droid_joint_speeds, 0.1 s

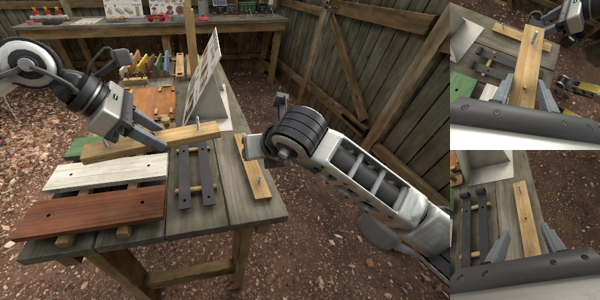R joints 53 16 -59 110 -152 91 47, 489 10 105, 59 23 -77, 37 -93 0, 60. L joints 104 81 -97 124 -71 57 -21, 405 220 184, 32 -55 -77, -87 -50 0, 44. Torso joints 315. Base. Head 12 42. Camera 122 17 435, 73 16 -67, 21 -98 0

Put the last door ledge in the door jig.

[-0.02, -0.12, -0.09, -0.56, -0.10, -0.45, -0.15, 0.45, 0.00, 0.00, 0.00, 0.00, 0.00, 0.00, 0.00, 0.69, 0.000, 0.000, 0.000, 0.00, 0.00, 0.00]
